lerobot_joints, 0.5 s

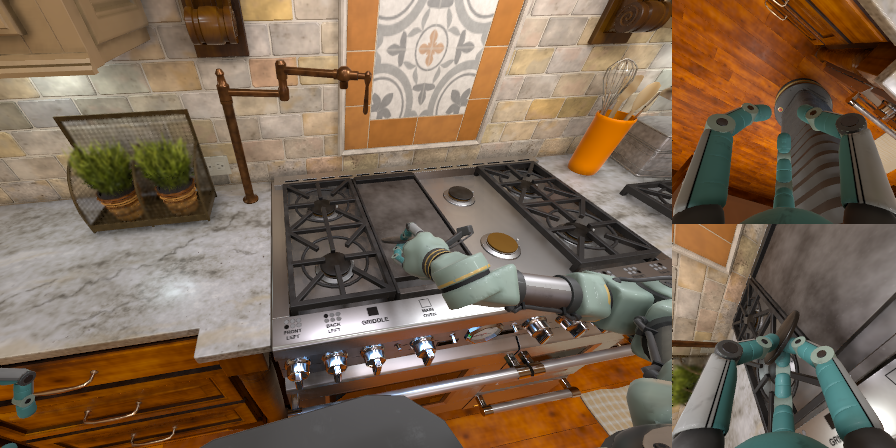R joints 43 61 -62 139 38 -98 -73, 506 -288 125, 85 -7 -53, -52 5 -85, 1, tips 0 -14 146, 3 3 147, -7 3 146. L joints 109 85 -108 135 -123 108 -14, 306 382 138, 0 0 -100, 86 -50 0, 35, tips 0 26 147, 22 -12 147, -22 -13 147. Torso joints 459. Base. Head -14 41. Camera 107 -20 588, 73 -19 -66, -25 -97 0
{"right_j1.pos": 43.0, "right_j2.pos": 61.2, "right_j3.pos": -61.8, "right_j4.pos": 139.0, "right_j5.pos": 38.3, "right_j6.pos": -97.6, "right_j7.pos": -72.9, "right_grip.pos": 1, "right_thumb_x.pos": 0.0, "right_thumb_y.pos": -14.1, "right_thumb_z.pos": 145.5, "right_index_x.pos": 3.1, "right_index_y.pos": 2.7, "right_index_z.pos": 146.6, "right_middle_x.pos": -7.1, "right_middle_y.pos": 2.5, "right_middle_z.pos": 146.2, "left_j1.pos": 108.6, "left_j2.pos": 84.5, "left_j3.pos": -108.5, "left_j4.pos": 135.4, "left_j5.pos": -123.2, "left_j6.pos": 107.7, "left_j7.pos": -14.0, "left_grip.pos": 25, "left_thumb_x.pos": 0.0, "left_thumb_y.pos": 26.0, "left_thumb_z.pos": 146.8, "left_index_x.pos": 22.0, "left_index_y.pos": -12.4, "left_index_z.pos": 146.8, "left_middle_x.pos": -22.4, "left_middle_y.pos": -12.8, "left_middle_z.pos": 146.8, "t1.pos": 459.3, "forward.pos": 0.0, "left.pos": 0.0, "turn_left.pos": 0.0, "pan.pos": -14.3, "tilt.pos": 41.3}

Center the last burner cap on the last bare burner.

{"right_j1.pos": 43.0, "right_j2.pos": 61.2, "right_j3.pos": -61.8, "right_j4.pos": 139.1, "right_j5.pos": 38.2, "right_j6.pos": -97.7, "right_j7.pos": -72.8, "right_grip.pos": 13, "right_thumb_x.pos": 0.0, "right_thumb_y.pos": 4.1, "right_thumb_z.pos": 135.2, "right_index_x.pos": -22.2, "right_index_y.pos": -12.8, "right_index_z.pos": 125.2, "right_middle_x.pos": 19.0, "right_middle_y.pos": -10.8, "right_middle_z.pos": 125.8, "left_j1.pos": 108.6, "left_j2.pos": 84.6, "left_j3.pos": -108.5, "left_j4.pos": 135.4, "left_j5.pos": -123.2, "left_j6.pos": 107.7, "left_j7.pos": -14.1, "left_grip.pos": 25, "left_thumb_x.pos": 0.0, "left_thumb_y.pos": 26.7, "left_thumb_z.pos": 146.5, "left_index_x.pos": 22.3, "left_index_y.pos": -12.6, "left_index_z.pos": 146.9, "left_middle_x.pos": -22.1, "left_middle_y.pos": -13.0, "left_middle_z.pos": 147.1, "t1.pos": 459.3, "forward.pos": -25.7, "left.pos": -152.3, "turn_left.pos": -1.9, "pan.pos": -14.3, "tilt.pos": 41.3}
